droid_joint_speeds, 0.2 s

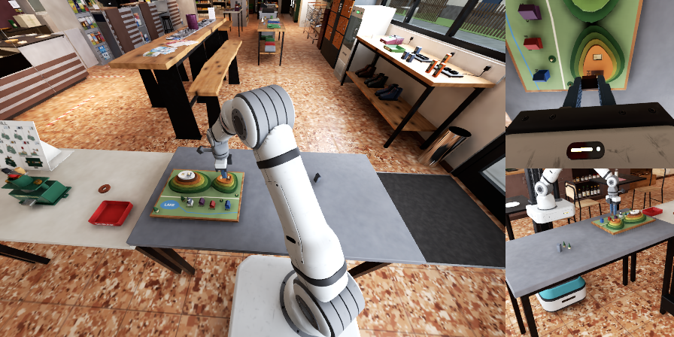R joints -36 38 96 0 46 -59, 519 339 123, 0 0 -100, 100 9 0, 25. Torso joints 556. Base. Camera 3 157 746, 67 6 -74, 9 -100 0

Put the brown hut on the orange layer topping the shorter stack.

[0.11, 0.13, -0.09, 0.00, -0.03, 0.11, 0.85, 0.001, 0.000, 0.000, 0.00]
